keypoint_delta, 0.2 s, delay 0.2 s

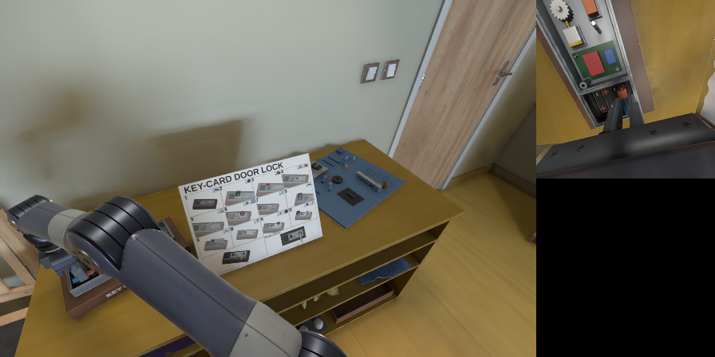R -505 642 368, 4 100 -6, 62 -7 -78, 13. Base. Camera 734, 0 64 77, 100 0 0

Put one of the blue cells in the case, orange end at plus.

R500505500503500496496501505 B500500500
